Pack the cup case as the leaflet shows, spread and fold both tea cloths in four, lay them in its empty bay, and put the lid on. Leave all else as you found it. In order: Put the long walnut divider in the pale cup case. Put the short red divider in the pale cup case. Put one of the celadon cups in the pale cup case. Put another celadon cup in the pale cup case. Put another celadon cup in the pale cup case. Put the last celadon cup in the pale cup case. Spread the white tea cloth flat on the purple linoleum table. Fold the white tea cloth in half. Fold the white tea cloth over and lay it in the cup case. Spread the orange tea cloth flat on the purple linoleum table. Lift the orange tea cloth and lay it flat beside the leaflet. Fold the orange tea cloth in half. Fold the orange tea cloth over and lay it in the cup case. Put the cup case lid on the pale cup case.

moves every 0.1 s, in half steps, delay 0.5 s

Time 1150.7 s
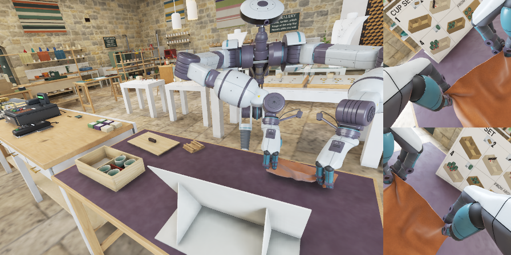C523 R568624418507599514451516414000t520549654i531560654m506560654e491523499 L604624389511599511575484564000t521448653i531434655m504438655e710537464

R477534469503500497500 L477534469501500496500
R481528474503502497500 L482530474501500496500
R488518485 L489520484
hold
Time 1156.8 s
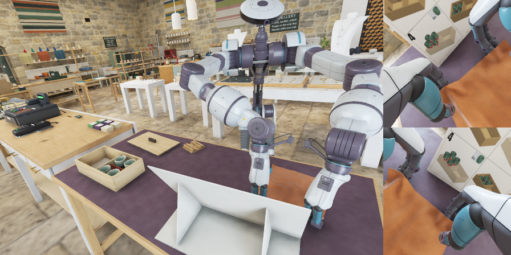C523 R553639399513596523452527416029t521533653i530583655m506582654e495536497 L588639370520596517573474563029t522467653i530417655m506417655e672548455

R475474484489500505500 L491492465491500513500
R493448498t500498500i500502500m500502500 L495472472492500508500
R524444520500500500500e493462504 L500452492e514474496
R546464546t500497500i500502500m500503500e498468501 L511446516500500500500t500502500i500498500m500498500
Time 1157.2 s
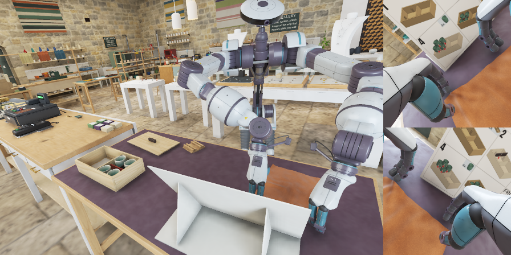C523 R548639396503600505450505413028t521534653i530583655m506582654e493534498 L588639364506600505576493565029t522466653i530417655m506417655e679552457

R562484562t500497500i500502500m500503500e503482497 L521460546
R566496567504500499500i500502500e505494496 L531484568502502499500t500502500
R570504568t500496500i500504500m500504500e511500493 L534498580502504499500t500503500i500497500m500497500
R570502566t500498500i500502500m500502500e516498489 L534500580502504499500t500502500i500498500m500498500
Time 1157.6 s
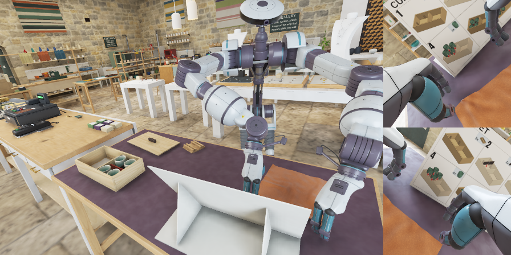C523 R543634392499600496450496413029t521534653i530583655m506583654e490532499 L585637357497600498576503565029t522466653i530417655m506417655e678555457

R568504568504500501500t500495500i500505500m500504500e520500488 L535504582t500504500i500496500m500496500
R560502560e518502489 L535504582504504499500t500502500i500499500m500499500
R537500536e512500492 L535500582t500505500i500496500m500496500
L530504573
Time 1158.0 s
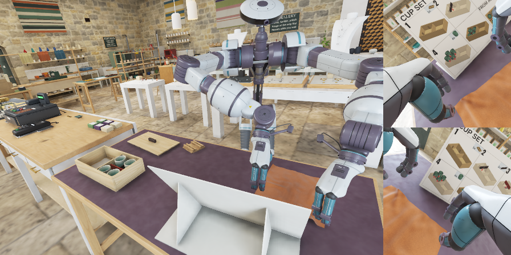C523 R555629403499600497450497413036t521530653i530586655m506586654e490527499 L589629364498600498576503564032t521468653i530416655m506416655e690548458

L518500543502502499500i500497500
hold
hold
hold
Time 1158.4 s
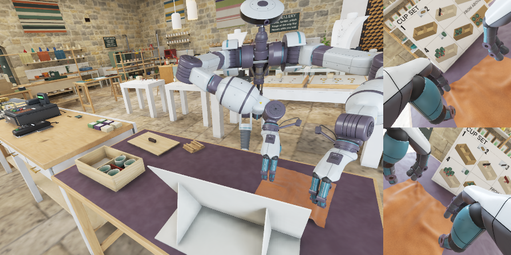C523 R568629416499600498450498413044t521526653i530590655m506590654e493527497 L597629380498600498578503563039t521471653i530412655m506412655e706544463

hold
hold
L502498501
R500500500
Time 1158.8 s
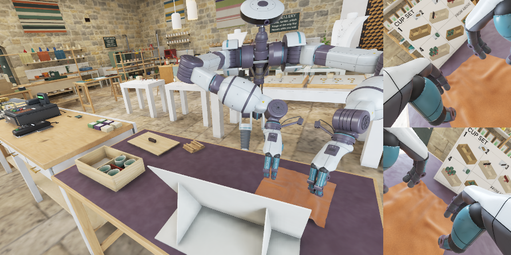C523 R570629418499600499450498413046t521525653i530592655m506591654e494527497 L601629390499600498579502562045t521475653i530409655m506409655e714544467

hold
hold
R502520501 L501520502
R503540503 L504540505
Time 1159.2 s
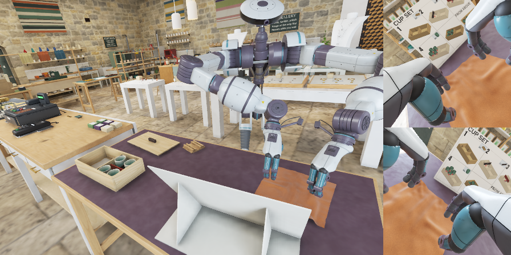C523 R570629418499600499450499413046t521525653i530592655m506591654e494527497 L601629390499600499579502561046t521475653i530409655m506409655e714544467

R504554507e509532495 L504554507
R503548503e509526495 L503548503
R503538503e507520496 L501536502
R501528502e504516499 L501526504
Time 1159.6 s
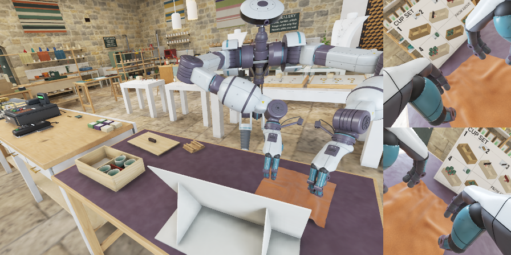C523 R570629418499600499450499413046t521525653i530592655m506591654e494527497 L601629390499600499579502562046t521475653i530409655m506409655e714544467

R500510500 L501510502
Rt501500500 L500508500
hold
hold
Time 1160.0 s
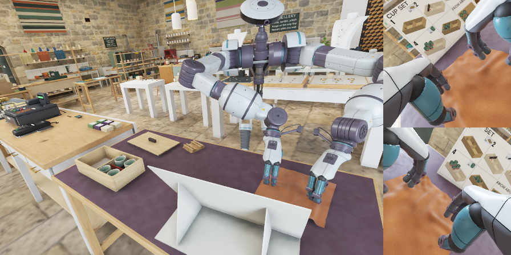C523 R571639418499600499450499413046t521525653i530592655m506591654e496532496 L602639391499600499579501562046t521475653i530409655m506409655e714548467

R499504498 L499504498
R499502498t501501500i500498500m500499500 Lt501498501i500502500m500503500
Rt501504500i500495500m500496500 Lt501495501i500505500m500506500
L502502499i500505500
